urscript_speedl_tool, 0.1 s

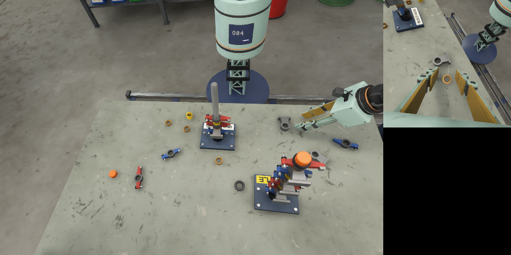R 364 784 485, -42 86 31, 60 1 80, 58. Camera 837, -12 84 53, 99 14 0

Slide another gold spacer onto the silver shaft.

speedl(in_tool([-0.006, 0.006, 0.012, 0.00, 0.00, 0.00]), a=5)
rq_move(172)
